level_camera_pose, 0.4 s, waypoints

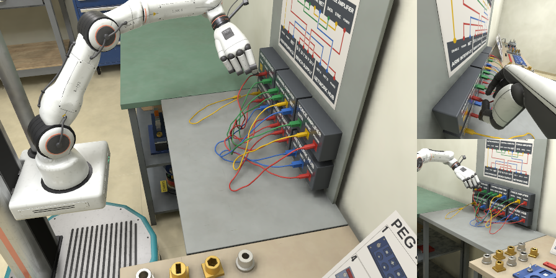R 145 597 1124, 46 89 -7, 11 -13 -98, 4, tips 24 48 154, 25 86 156, 9 62 105, -14 57 94, -31 55 84. Base. Camera 775, -2 62 78, 100 3 0
R536649531546589493511487402004t500500500i500500500m500500500r500500500l500500500 B500500500

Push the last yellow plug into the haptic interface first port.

R530647530545589493511486402004
